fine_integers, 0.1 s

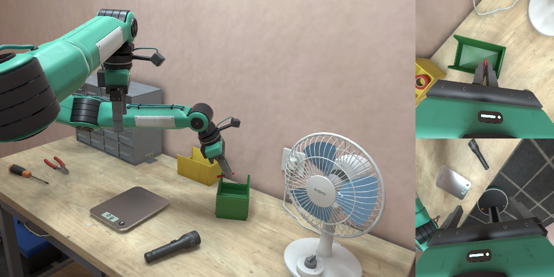R 565 49 409, 0 0 -100, 0 -100 0, 110. L 878 257 150, 46 -2 -89, -19 -98 -7, 8. Camera 644 -815 713, 14 91 -38, 99 -13 4
56485,4870,40908,31396,-13,-30,11000,87820,25662,14951,-30145,3109,-7360,807

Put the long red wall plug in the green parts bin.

56453,4864,40925,31407,-12,-15,11000,89426,24643,14186,-30013,3793,-7600,0
